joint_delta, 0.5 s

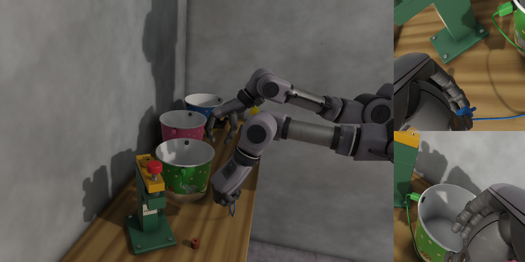R joints 46 -15 60 -8 -65 10, 726 -107 200, 6 15 -99, 100 0 7, 26, tips 15 26 124, 22 67 126, 5 67 125, -11 40 66, -27 38 59. L joints 50 -18 40 -17 -73 43, 674 77 119, -24 -27 -93, -85 -40 33, 8, tips 15 -32 125, 21 -55 126, 5 -56 125, -12 -43 56, -28 -40 51. Torso joints 536. Base. Camera 678 787 627, 12 -90 -41, -99 -15 4

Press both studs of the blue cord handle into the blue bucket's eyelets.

R488500512483500517501t500500500i500500500m500500500r500500499l500500500 L500500500500499500492t503477491i499512495m500511495r500500500l500500500 B500500500
